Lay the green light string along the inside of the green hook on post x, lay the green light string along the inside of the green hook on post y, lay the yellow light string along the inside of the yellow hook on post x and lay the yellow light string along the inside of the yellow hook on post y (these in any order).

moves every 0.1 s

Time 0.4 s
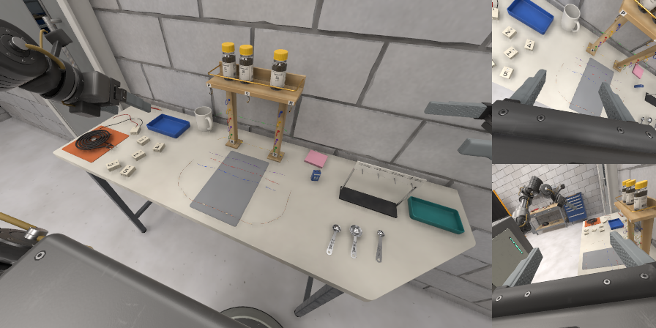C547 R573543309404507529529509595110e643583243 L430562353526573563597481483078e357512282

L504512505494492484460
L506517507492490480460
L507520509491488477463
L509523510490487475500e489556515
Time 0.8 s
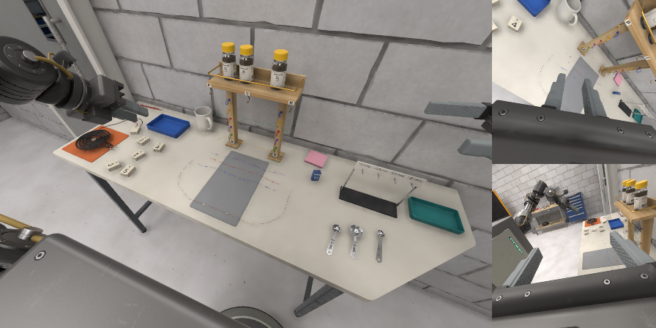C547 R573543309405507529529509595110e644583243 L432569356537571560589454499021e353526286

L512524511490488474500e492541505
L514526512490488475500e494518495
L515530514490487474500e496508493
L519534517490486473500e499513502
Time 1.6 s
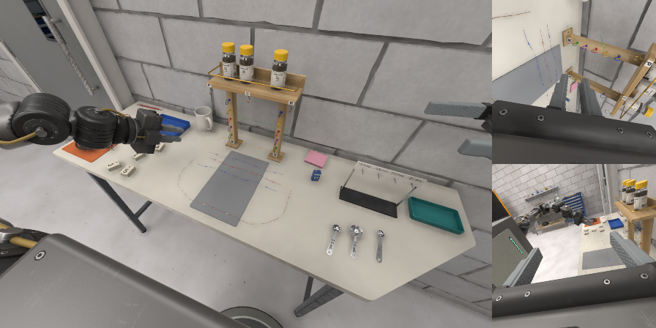C547 R573543309405507529529509595110e644583243 L449596371561553559536415539020e353550295

L546546529495493486500
L550543530497495490500
L553540530498496494500
L555536529499497497500
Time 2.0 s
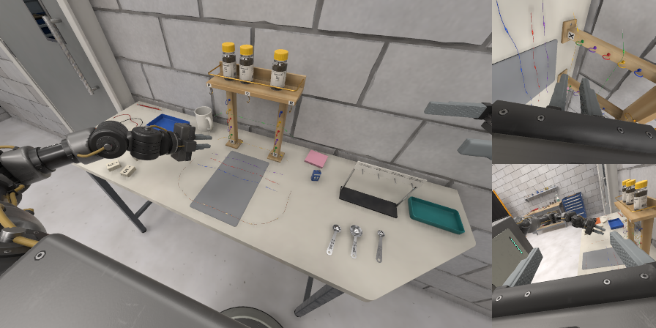C547 R573543309405507529529509595110e644583243 L469613382563548561523414545020e365577310

L556533528
L554528527500499499500
L549523524
L540517520
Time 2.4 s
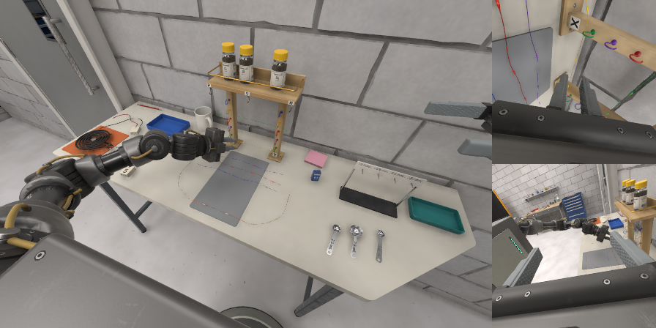C547 R573543309405507529529509595110e643583243 L489623392564548561521413546020e385595322

L531512515
L520508510
L510504505
hold
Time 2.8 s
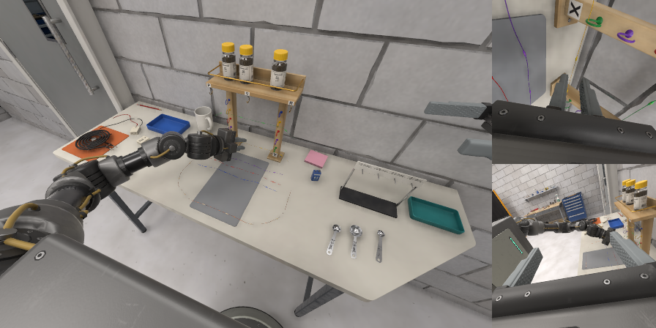C547 R573543309405507529529509595110e643583243 L497626395563547561521413545020e395600325

hold
L499500500
hold
L502502503
L507507508
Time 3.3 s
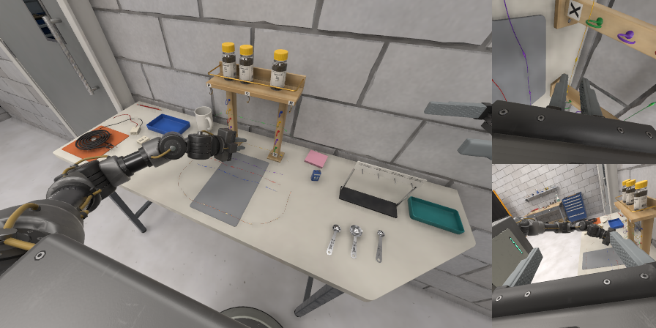C547 R573543309404507529529509595110e644583243 L497626396563547561521413545020e395600325

L512511512
L515512514
L514510513
L510508510
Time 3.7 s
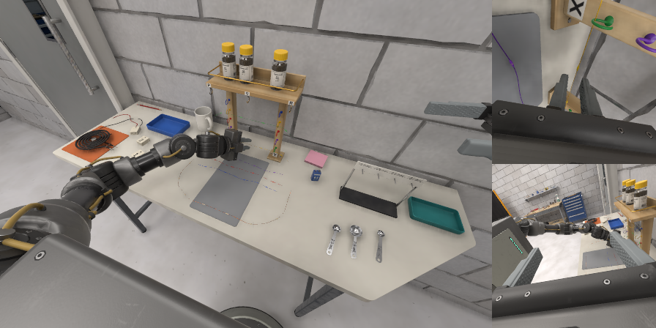C547 R573543309405507529529509595110e643583243 L502631401563548561521413545020e402603327

L506505506
L503502503
hold
hold
L500500500500499500480
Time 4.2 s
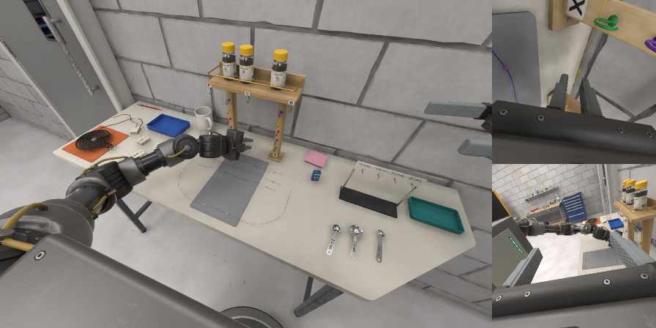C547 R573543309405507529529509595110e644583243 L504632402563548561521413545020e404603328

hold
L500500499500500500500
hold
hold
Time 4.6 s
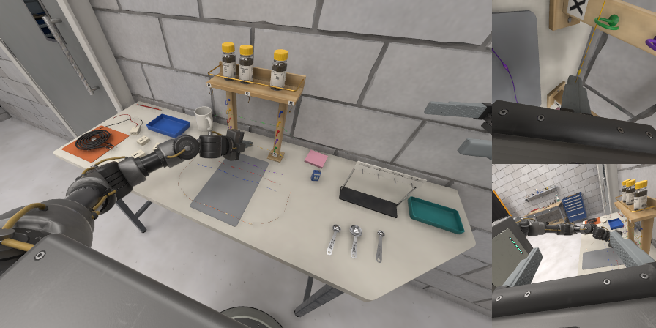C547 R573543309405507529529509595110e643583243 L504632402563548562521413545000e404603328

hold
L500498501
L500494501499500499500
L501490502
L502487504
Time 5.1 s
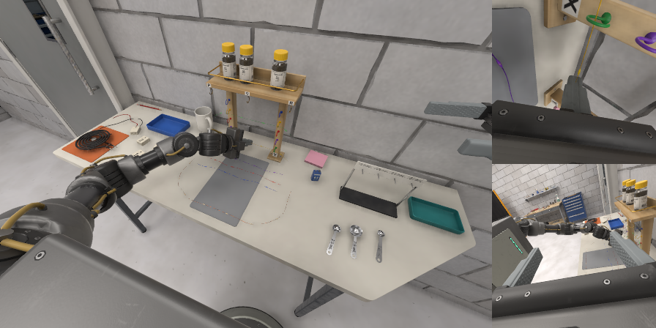C547 R573543309405507529529509595110e644583243 L504630403563548561520414546000e404603329

L502486504
L501484503500500499500
L500486499
L498489496
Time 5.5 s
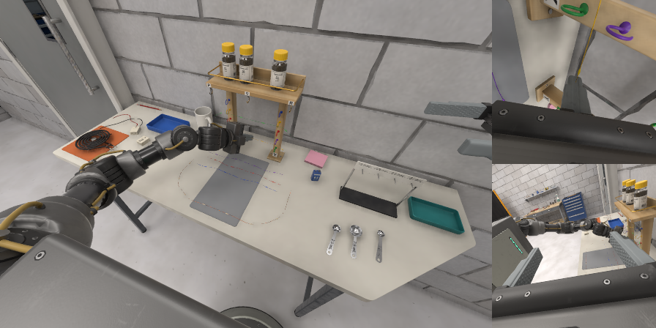C547 R573543309404507529529509595110e643583243 L504624404564547561519413546000e404600330

L496493492
L494497488
L493500485
L493502484e487498494
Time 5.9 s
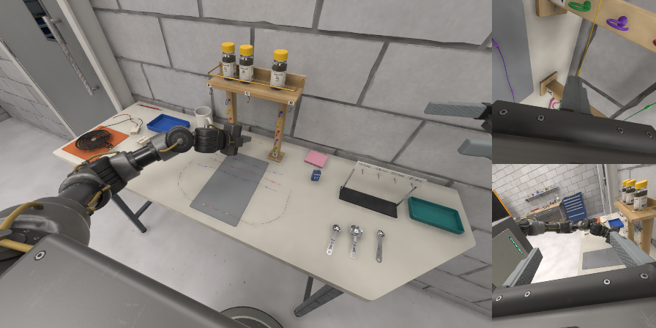C547 R573543309404507529529509595110e644583243 L502623399564547561520413546000e401600329

L494502486
L496501492
hold
hold
hold
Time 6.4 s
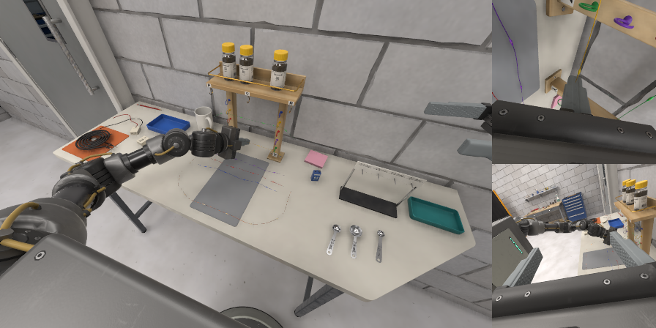C547 R573543309404507529529509595110e644583243 L501623396564547561520413546000e398599327

hold
L499491497506500497500
L499483495512500495500
L498476496516500493500
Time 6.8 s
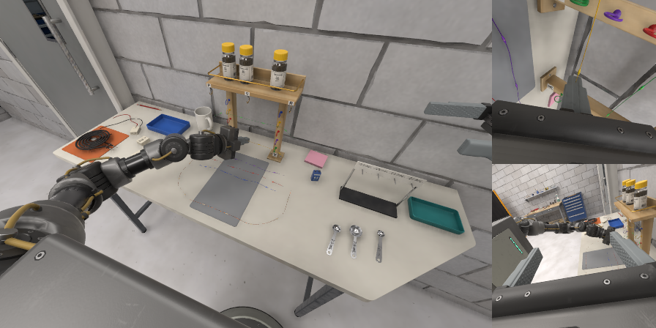C547 R573543309404507529529509595110e643583243 L500620395565538565516409538000e396601325

L500471499517499492500
L500469501517499492500
L501469502517499492500
L502472505516500493500
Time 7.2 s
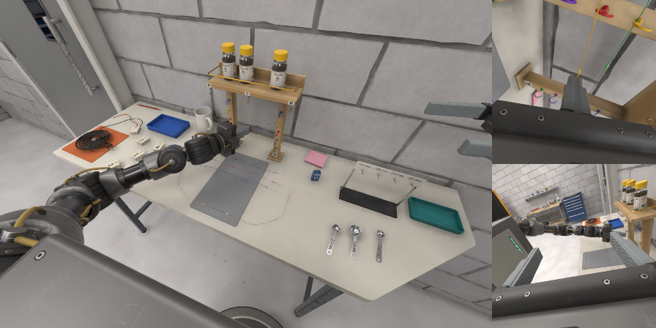C547 R573543309404507529529509595110e643583243 L500608395568516572506402517000e394605321

L503478507513500494500
L505486512508500496500
L507494515
L509499518
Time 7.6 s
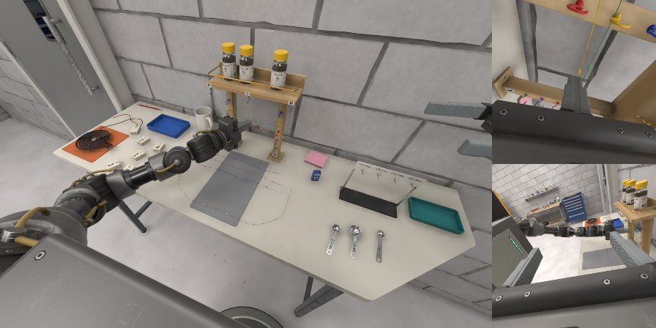C547 R573543309405507529529509595110e644583243 L503603400569507573502400508000e397608321

L509502518
L505505512
L502509505
L499511498501499501500
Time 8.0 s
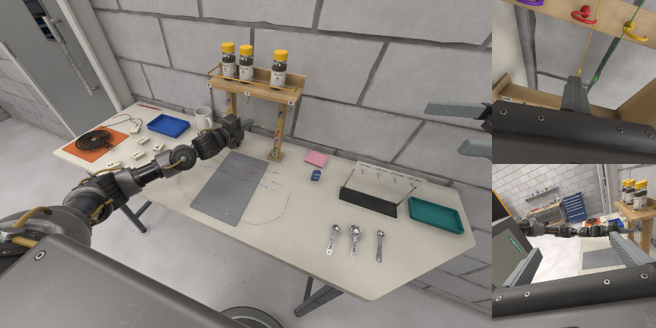C547 R573543309405507529529509595110e643583243 L505606404568507573502400507000e401609323

L497512494
L497512494501500501500
L498511496500500501520
hold
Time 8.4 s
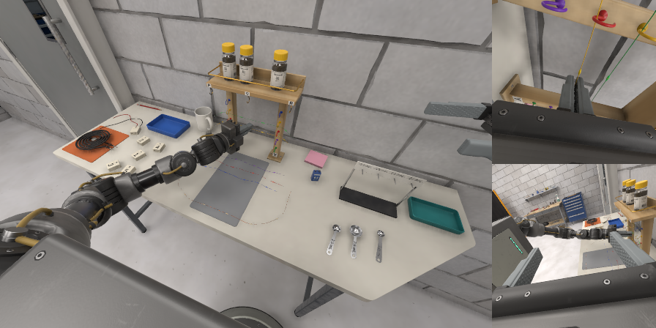C547 R573543309405507529529509595110e644583243 L504610402568507573503400507010e401611321

L500503499500500500500
hold
hold
hold
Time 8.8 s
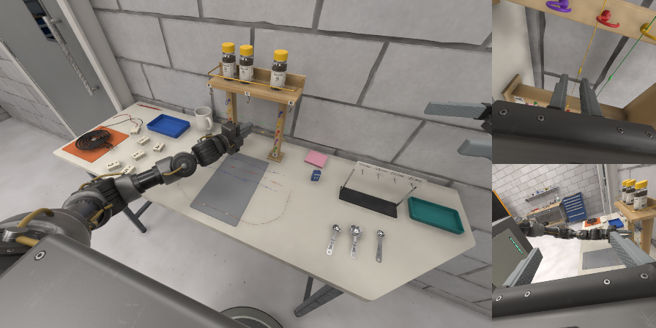C547 R573543309404507529529509595110e644583243 L504610402568507573503400506020e401611320

hold
hold
hold
hold
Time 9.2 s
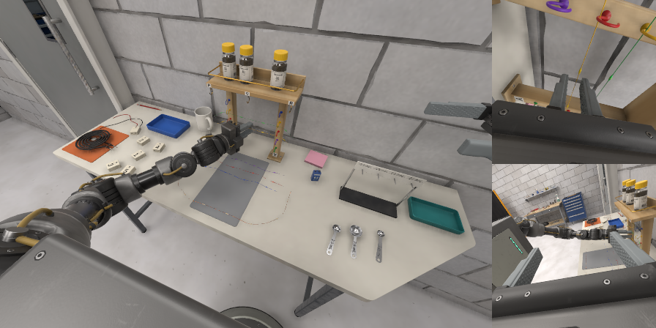C547 R573543309405507529529509595110e644583243 L504611402568507573503400506020e401611320

hold
hold
hold
hold
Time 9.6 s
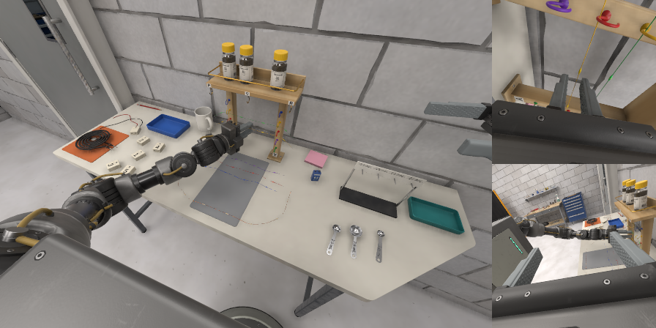C547 R573543309405507529529509595110e644583243 L504611402568507573503400506020e401611320

L491499490
L483497482
L481490479
L487482484
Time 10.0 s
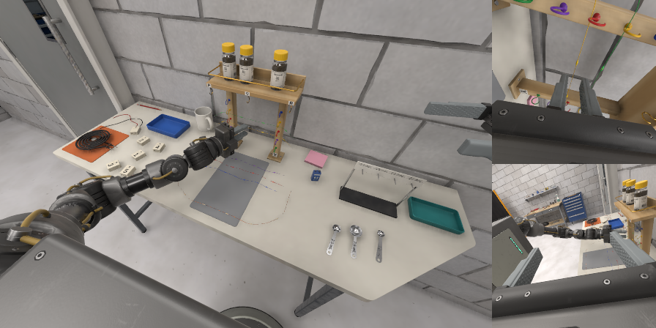C546 R573543309404507529529509595110e644583243 L498608396568507573503400506020e395610317

L495476494
L501475502
L503482504e499489510
L501492502
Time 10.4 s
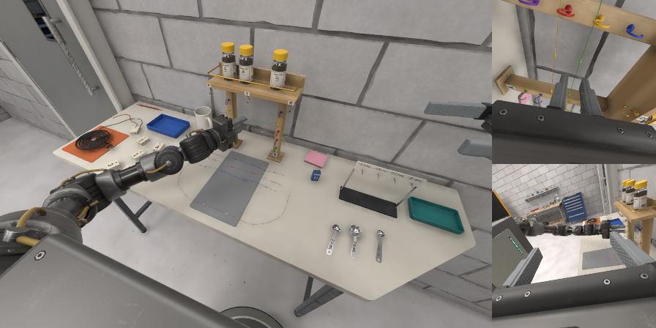C547 R573543309404507529529509595110e643583243 L498601396568507573503400506020e392606319

hold
hold
hold
L508499509
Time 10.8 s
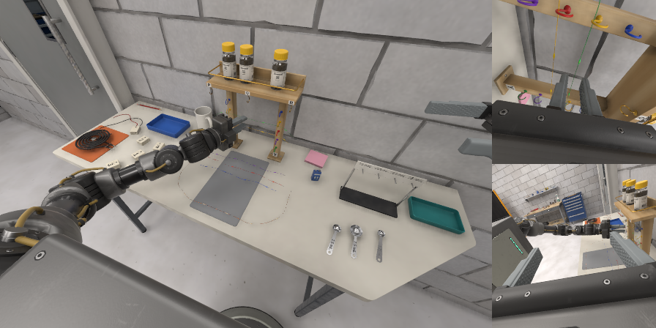C547 R573542309405507529529509595110e644583243 L498600396568507573503400506020e392605320

L515499517
L516499518
L511501513
L506500506
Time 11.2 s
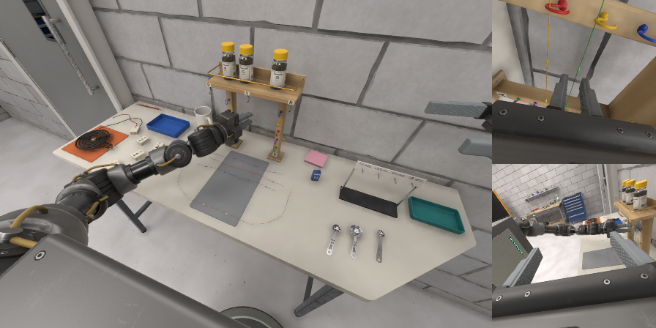C547 R573543309405507529529509595110e643583243 L503600402568507573503400506020e398606323

hold
hold
L499500500500500500480
L500500500
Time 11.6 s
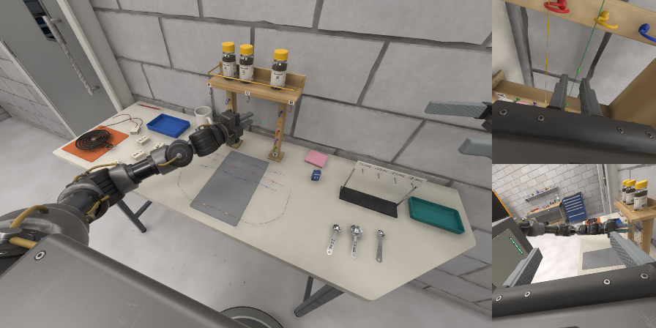C547 R573543309405507529529509595110e644583243 L504600403568507573503400506020e399606324

hold
hold
hold
hold
L500499500
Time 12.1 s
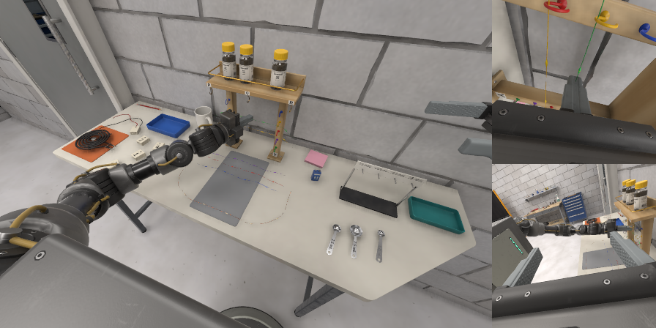C547 R573543309405507529529509595110e644583243 L504600403568507573503400506000e399606324

L500496501500500499500
L501493503499500498500
L501489504
L502486505
